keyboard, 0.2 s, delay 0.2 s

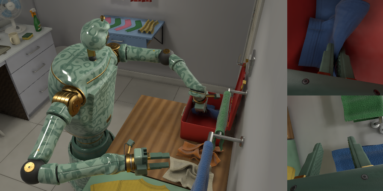R 54 805 628, 100 3 7, 3 -100 0, 46. L 305 954 1087, 34 88 32, -32 43 -84, 7. Base. Camera 1026, -2 61 79, 100 4 0

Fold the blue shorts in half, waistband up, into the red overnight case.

L> a4 f10 s10 i1 x3
